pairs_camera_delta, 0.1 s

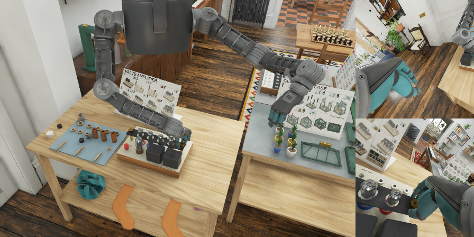R 19 131 1386, -3 78 63, 57 -50 65, 31, tips 15 23 124, 24 69 125, 7 70 125, -10 43 57. L 368 18 1016, -8 79 61, 77 -35 54, 4, tips 15 -33 124, 16 -61 125, 7 -43 74, -10 -40 66. Base. Camera 1936, 3 -77 -63

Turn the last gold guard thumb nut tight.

R: position x=+1 y=+0 z=+0 grip=+9 thumb thumb_x=+0 thumb_y=-4 thumb_z=+0 index index_x=+0 index_y=+6 index_z=+0 middle middle_x=+0 middle_y=+5 middle_z=+0 ring ring_x=+0 ring_y=-2 ring_z=+7 | L: position x=+0 y=+0 z=+0 grip=+1 thumb thumb_x=+0 thumb_y=+0 thumb_z=+0 index index_x=-1 index_y=+1 index_z=+0 middle middle_x=+0 middle_y=+0 middle_z=+0 ring ring_x=+0 ring_y=+0 ring_z=+0 | base forward=+0 left=+0 turn_left=+0.0
